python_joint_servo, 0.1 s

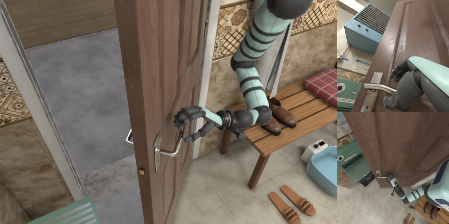R joints -156 -34 118 80 19 25, -13 333 1028, 0 96 -29, 32 27 91, 46, tips 15 16 124, 23 77 125, 5 77 125, -14 78 121, -35 78 110. Torso joints 333. Base. Camera -454 663 1664, 60 -37 -71, -52 -86 1
arm.servo_j([-2.728, -0.599, 2.063, 1.398, 0.338, 0.433])
arm.gripper.move(0.046)
arm.move_thumb(0.015, 0.016, 0.124)
arm.move_index(0.023, 0.077, 0.125)
arm.move_middle(0.005, 0.077, 0.125)
arm.move_ring(-0.014, 0.078, 0.121)
arm.move_little(-0.035, 0.078, 0.110)
torso.move(0.333)
base.move(0.000, 0.000, 0.000)

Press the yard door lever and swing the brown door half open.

arm.servo_j([-2.739, -0.600, 2.062, 1.410, 0.337, 0.434])
arm.gripper.move(0.047)
arm.move_index(0.024, 0.077, 0.125)
arm.move_ring(-0.013, 0.078, 0.121)
base.move(-0.009, -0.033, 0.000)
